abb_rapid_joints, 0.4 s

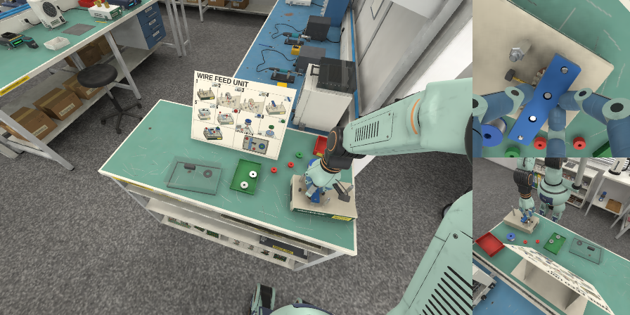R joints -9 22 118 -1 32 -87, 406 70 917, 0 1 -100, -13 99 1, 20, tips 0 -28 147, 13 10 144, -4 9 146. Torso joints 284. Base. Camera 41 233 1525, 55 18 -82, 31 -95 0
MoveAbsJ [-9.2,21.8,118.4,-1.3,32.2,-87.1], vmax, fine, tool0;
g_MoveTo 19.7;
Set_thumb [0.0,-27.6,146.6];
Set_index [12.8,9.6,144.1];
Set_middle [-3.6,9.2,145.8];
Set_torso [284.3];
Set_base [0.0,0.0,0.0];

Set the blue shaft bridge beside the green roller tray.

MoveAbsJ [-9.4,20.5,118.1,-1.4,33.8,-87.0], vmax, fine, tool0;
g_MoveTo 4.6;
Set_thumb [0.0,-17.3,142.9];
Set_index [13.5,3.6,143.1];
Set_middle [-1.6,-4.9,141.8];
